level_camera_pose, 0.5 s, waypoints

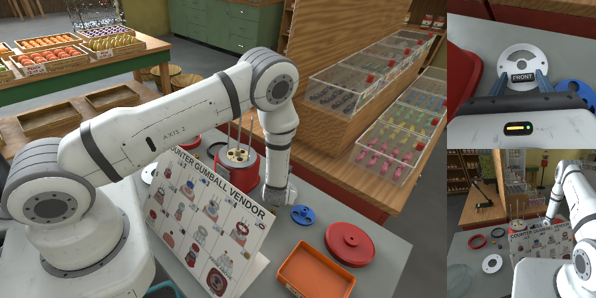R 228 703 611, 29 73 62, 91 0 -42, 60. Base. Camera 722, 1 63 78, 100 -2 0
R557676403529573562591500458060 B500500500

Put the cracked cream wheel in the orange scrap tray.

R536641401540570559582500443036
